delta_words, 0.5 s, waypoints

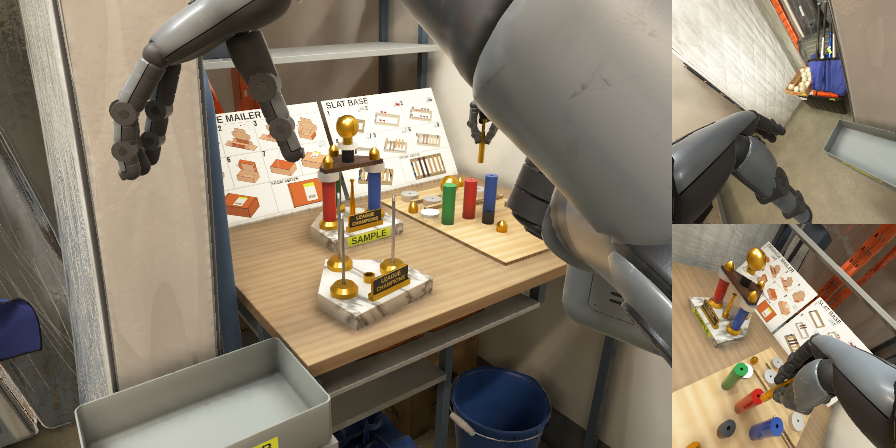R 343 288 1225, -4 100 6, -80 -6 59, 2, tips 17 37 123, 24 56 125, 6 55 124, -14 43 56. L -98 101 412, 1 100 1, 100 -1 6, 96, tips 17 13 122, 29 -106 123, 6 -107 125, -18 -107 121. Base. Camera 509, -1 38 93, 100 3 0

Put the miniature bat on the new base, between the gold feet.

R left 105 up 14 near 99 tipaway 3 tipleft 3 close 2t502512496i499493497m500496498r500499501 L right 0
